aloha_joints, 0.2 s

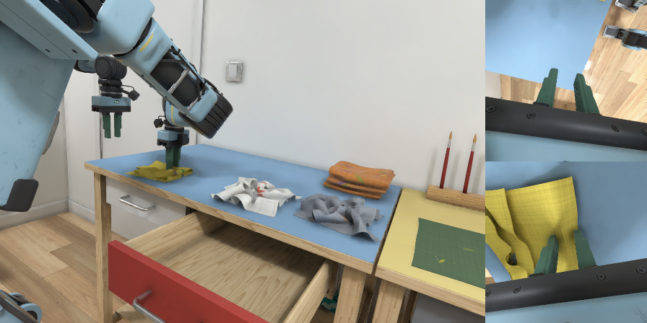R joints 80 6 -71 73 55 -93 -36, 511 -3 796, 0 0 -100, 99 11 0, 25. L joints 123 40 -119 119 86 -67 -12, 414 175 884, 1 0 -100, -100 -1 -1, 26. Torso joints 443. Base. Camera -199 -667 1058, 85 47 -23, 50 -86 9
[2.145, 0.694, -2.073, 2.072, 1.503, -1.163, -0.202, 0.24, 1.389, 0.104, -1.240, 1.268, 0.957, -1.620, -0.632, 0.23, 0.443, 0.000, 0.000, 0.000]

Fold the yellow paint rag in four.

[2.145, 0.694, -2.073, 2.071, 1.503, -1.163, -0.203, 0.24, 1.393, 0.099, -1.242, 1.255, 0.951, -1.615, -0.636, 0.31, 0.443, 0.000, 0.000, 0.000]
